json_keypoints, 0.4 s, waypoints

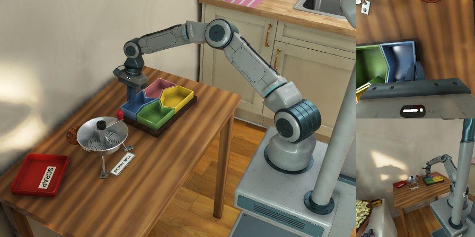R 718 -28 52, 3 24 -97, 99 -13 0, 4. Base. Camera -60 1025 1051, 36 -67 -65, -88 -47 0
{"arm": {"points": [714.9, -57.0, 168.1, 706.4, -26.8, 51.6, 729.7, -29.8, 51.5]}, "base": [0.0, 0.0, 0.000]}

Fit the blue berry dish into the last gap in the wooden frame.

{"arm": {"points": [715.7, -56.9, 163.7, 708.7, -26.9, 47.3, 728.6, -29.4, 47.2]}}
